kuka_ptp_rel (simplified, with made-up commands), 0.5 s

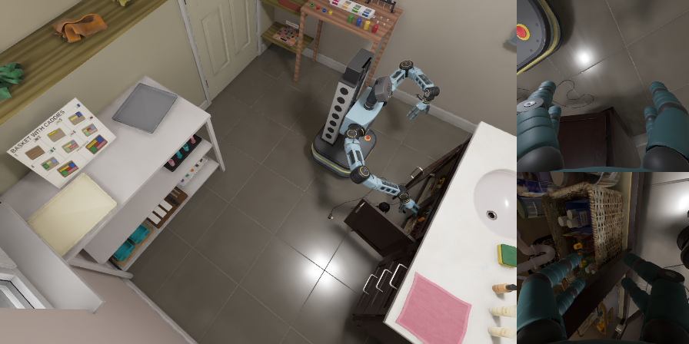R joints 100 56 -119 87 -106 35 43, 644 -327 367, 61 7 -79, -79 4 -61, 51, tips 19 -35 132, 19 33 131, -19 33 132, -19 -33 131. L joints 154 86 -134 130 -75 100 105, 346 315 512, 4 -3 -100, 50 87 0, 112, tips 19 66 131, 19 -66 131, -19 -66 131, -19 66 131. Torso joints 143. Base. Camera 240 -1389 2210, -29 34 -90, 80 60 -3

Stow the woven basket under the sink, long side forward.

R: PTP_REL {A1 4.16, A2 15.79, A3 0.75, A4 19.32, A5 -7.96, A6 7.18, A7 3.50}
R: GRIP(60.5)
R: SET_middle({middle_x 0.0, middle_y -0.2, middle_z -0.9})
L: PTP_REL {A1 -0.06, A2 -0.09, A3 -0.05, A4 -0.08, A5 0.00, A6 -0.08, A7 -0.04}
